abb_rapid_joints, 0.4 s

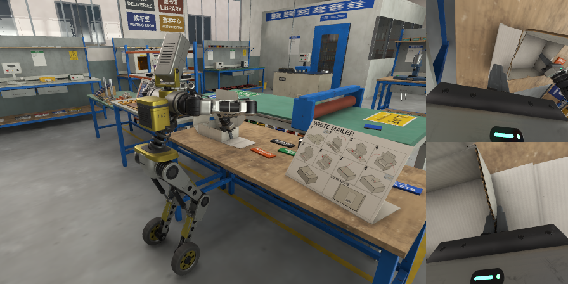R joints 85 36 -106 113 55 -73 90, 450 -115 18, 39 -2 -92, -6 -100 0, 3. L joints 99 59 -100 94 117 -74 28, 464 230 138, -1 -44 -90, -5 -90 44, 0. Torso joints 343. Base. Camera -742 -1173 576, 65 67 -35, 72 -70 -1
T_ROB_R: MoveAbsJ [85.0,35.6,-105.6,113.3,54.8,-73.2,89.9], vmax, fine, tool0;
T_ROB_R: g_MoveTo 2.6;
T_ROB_L: MoveAbsJ [98.7,58.9,-100.1,93.9,116.7,-73.6,27.9], vmax, fine, tool0;
T_ROB_L: g_MoveTo 0.0;
Set_torso [342.6];
Set_base [0.0,0.0,0.0];

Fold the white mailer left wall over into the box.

T_ROB_R: MoveAbsJ [83.5,35.4,-106.8,112.8,52.2,-72.1,91.1], vmax, fine, tool0;
T_ROB_R: g_MoveTo 0.0;
T_ROB_L: MoveAbsJ [92.4,58.6,-100.3,92.4,124.9,-65.2,20.9], vmax, fine, tool0;
T_ROB_L: g_MoveTo 1.7;
Set_torso [339.9];
Set_base [0.0,-0.1,0.0];
